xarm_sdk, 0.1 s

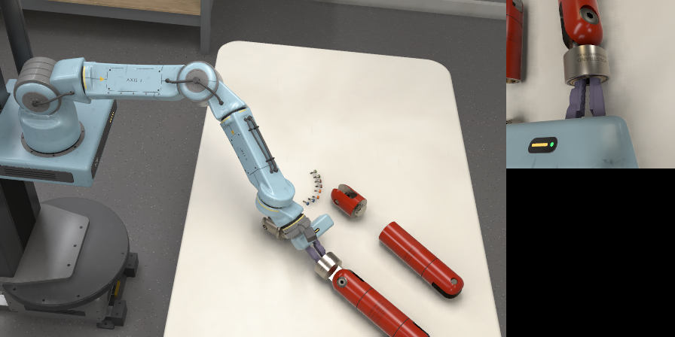R 796 -312 32, 66 -52 -54, -68 -71 -16, 7. Base. Camera 627 -1206 1317, -1 67 -74, 99 8 6
arm.set_servo_cartesian([795.9, -312.2, 32.2, -163.8, -56.0, -57.4])
arm.set_gripper_position(87)
base.move(0.0, 0.0, 0.0)

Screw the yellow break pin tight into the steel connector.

arm.set_servo_cartesian([796.0, -312.8, 29.5, -137.8, -49.0, -79.2])
arm.set_gripper_position(45)
base.move(-0.1, 0.0, 0.0)
